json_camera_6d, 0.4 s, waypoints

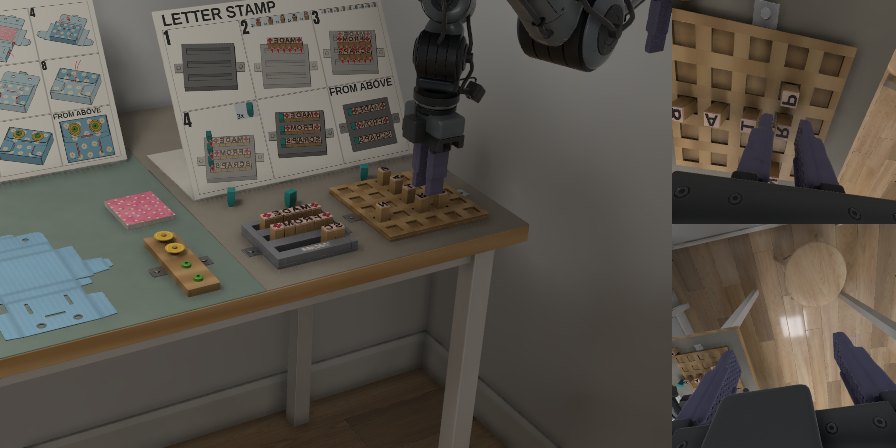R 471 -230 1519, -5 89 46, 51 42 -75, 94. L 142 -65 1734, -5 89 46, 51 42 -75, 24. Base. Camera 794, 5 -89 -46
{"right": {"position": [0.471, -0.230, 1.519], "rotation": [0.862, -0.198, 0.467, 0.505, 0.421, -0.754], "gripper": 0.094}, "left": {"position": [0.142, -0.065, 1.734], "rotation": [0.858, -0.197, 0.474, 0.511, 0.421, -0.750], "gripper": 0.024}, "base": [0.000, 0.000, 0.000]}

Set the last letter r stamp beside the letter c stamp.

{"right": {"position": [0.471, -0.230, 1.519], "rotation": [0.862, -0.197, 0.467, 0.505, 0.421, -0.753], "gripper": 0.094}, "left": {"position": [0.140, -0.052, 1.739], "rotation": [0.862, -0.196, 0.467, 0.504, 0.423, -0.753], "gripper": 0.024}, "base": [0.000, 0.000, 0.000]}
